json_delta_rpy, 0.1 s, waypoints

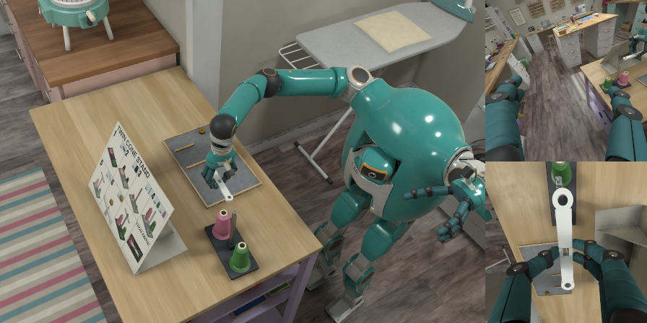R 596 -210 1062, 1 0 -100, 99 -13 1, 15, tips 0 -17 145, 12 15 146, -12 15 146. L 355 297 1314, 90 -24 -38, -35 -89 -28, 126, tips 0 75 145, 12 -74 147, -12 -74 147. Base. Camera 1137 537 2207, -43 -51 -75, -81 58 7

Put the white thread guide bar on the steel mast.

{"right": {"position": {"x": 22.8, "y": 57.0, "z": 0.0}, "rotation": {"roll": 0.1, "pitch": -0.1, "yaw": 3.7}, "grip": 0.00, "thumb": {"thumb_x": 0.0, "thumb_y": 11.9, "thumb_z": -4.6}, "index": {"index_x": 0.0, "index_y": -9.2, "index_z": -3.4}, "middle": {"middle_x": 0.0, "middle_y": -8.6, "middle_z": -3.0}}, "left": {"position": {"x": 0.9, "y": 0.4, "z": 0.4}, "rotation": {"roll": -0.1, "pitch": -0.1, "yaw": 0.1}}, "base": {"forward": 0.0, "left": -0.2, "turn_left": 0.0}}
